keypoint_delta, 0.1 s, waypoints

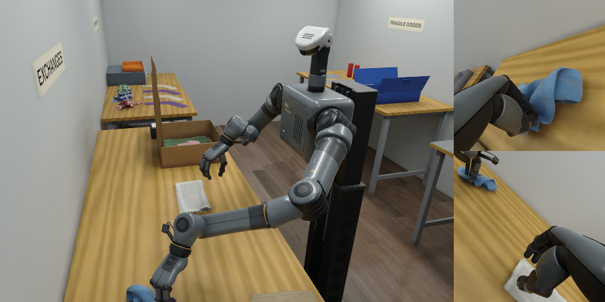R -42 671 1256, 0 100 -2, -91 -1 -42, 34, tips 17 21 123, 26 72 125, 6 72 124, -15 72 121. L -172 809 752, 0 100 0, 52 0 85, 0, tips 16 -38 123, 23 -46 123, 6 -52 125, -13 -47 121. Base. Camera 860, 1 41 91, 100 -1 0

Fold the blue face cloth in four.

R499501499496499501505499504t500500500i500499500r500500500 L500460510501500499499500501t506467483i498517492m500513494r500500500 B500500500
